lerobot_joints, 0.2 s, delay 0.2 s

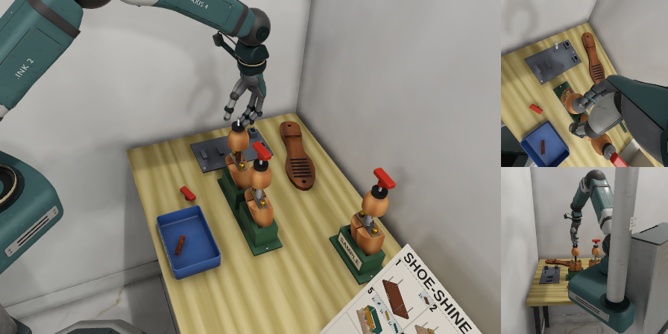R joints 27 44 80 55 -3, 553 -240 1047, -53 24 -82, 74 -34 -58, 43, tips 15 17 124, 20 75 125, 4 75 125. Torso joints 743. Base. Camera -187 -633 1687, 65 31 -69, 46 -89 4
{"j1.pos": 27.3, "j2.pos": 43.9, "j3.pos": 79.5, "j4.pos": 55.1, "j5.pos": -2.5, "grip.pos": 44, "thumb_x.pos": 15.1, "thumb_y.pos": 17.3, "thumb_z.pos": 124.1, "index_x.pos": 20.2, "index_y.pos": 75.1, "index_z.pos": 125.3, "middle_x.pos": 3.9, "middle_y.pos": 74.8, "middle_z.pos": 125.4, "t1.pos": 742.8, "forward.pos": 0.0, "left.pos": 0.0, "turn_left.pos": 0.0}

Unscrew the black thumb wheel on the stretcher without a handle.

{"j1.pos": 24.8, "j2.pos": 45.3, "j3.pos": 79.0, "j4.pos": 55.9, "j5.pos": -53.1, "grip.pos": 63, "thumb_x.pos": 15.0, "thumb_y.pos": 17.3, "thumb_z.pos": 124.1, "index_x.pos": 21.8, "index_y.pos": 91.8, "index_z.pos": 125.7, "middle_x.pos": 5.0, "middle_y.pos": 93.2, "middle_z.pos": 127.4, "t1.pos": 741.8, "forward.pos": -0.1, "left.pos": 0.0, "turn_left.pos": 0.0}
